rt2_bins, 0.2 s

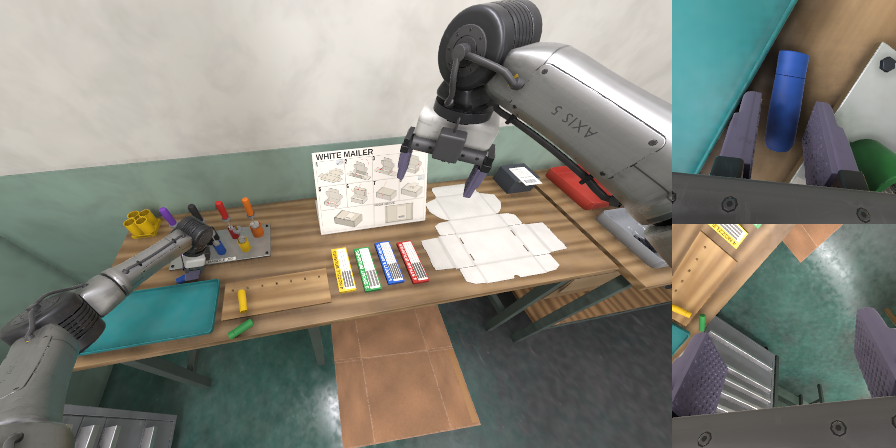R 582 19 491, 0 0 -100, 0 -100 0, 94. L 391 632 31, -38 25 -89, 55 83 0, 33. Camera 230 32 740, 59 27 -76, 42 -91 0

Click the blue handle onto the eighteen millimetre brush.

0 128 128 128 128 128 128 0 128 127 126 129 129 128 238
